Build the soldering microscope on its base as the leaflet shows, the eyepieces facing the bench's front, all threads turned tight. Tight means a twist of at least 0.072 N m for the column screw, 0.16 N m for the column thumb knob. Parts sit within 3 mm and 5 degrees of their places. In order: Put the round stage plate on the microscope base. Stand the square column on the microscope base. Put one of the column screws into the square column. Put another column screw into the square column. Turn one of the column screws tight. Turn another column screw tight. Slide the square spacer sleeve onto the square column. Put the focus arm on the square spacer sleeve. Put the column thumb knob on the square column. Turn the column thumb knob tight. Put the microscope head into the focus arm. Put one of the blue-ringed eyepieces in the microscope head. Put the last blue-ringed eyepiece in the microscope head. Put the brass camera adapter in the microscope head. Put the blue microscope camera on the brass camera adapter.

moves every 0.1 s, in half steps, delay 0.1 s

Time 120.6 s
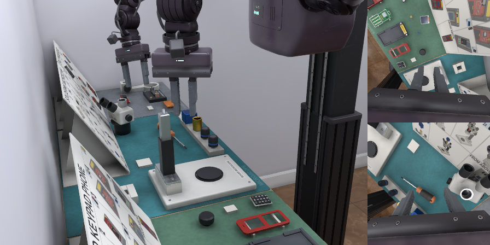C524 R457604569511595471411523540062e501523643 L499578437501600501401500515020e569494416

B477447500
B476444500
B476443500
B477445499
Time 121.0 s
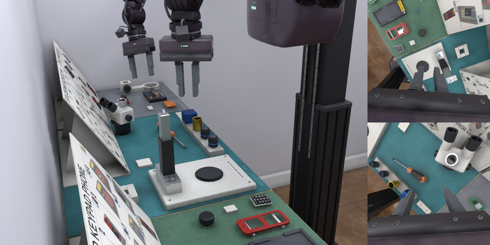C524 R459604596511595470411523540062e503523669 L501578464500600500401500515020e570494441

B478449499
B480455500
B484463500
B488472500
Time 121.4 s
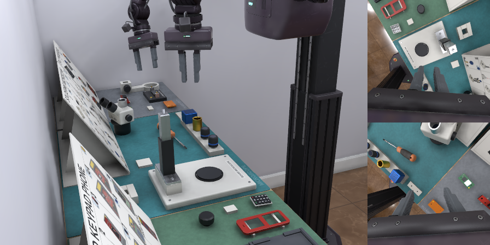C524 R460604622511595470411523540062e504523693 L502577490501600500401501515020e571494466

B493483500
B497493500
hold
hold
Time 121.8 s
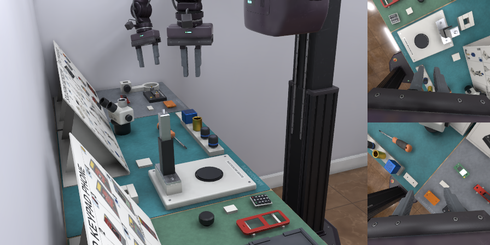C524 R461604631511595470411523540062e505523702 L503578499501600500401500515020e572494475

hold
hold
hold
hold
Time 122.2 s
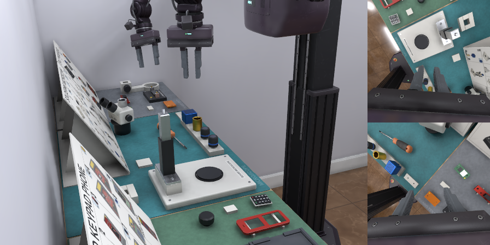C524 R461604630511595470411523540062e505523703 L503578498501600501401500515020e572494475

R502498499
hold
hold
R492508526504508500500
